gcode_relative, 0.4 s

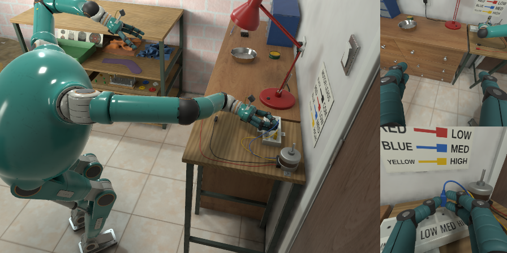R 731 -497 69, 46 -88 -11, -88 -46 6, 6, tips 0 -12 145, 12 12 146, -12 10 147. L 460 164 217, 66 -50 -55, -59 -81 3, 126, tips 0 75 145, 12 -74 147, -12 -74 147. Base. Camera -45 -1071 797, 42 64 -64, 85 -53 3

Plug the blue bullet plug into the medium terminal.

T1 G91 G1 X1.0 Y-1.8 Z-10.7 A-0.6 B-0.4 C0.0 S0.0
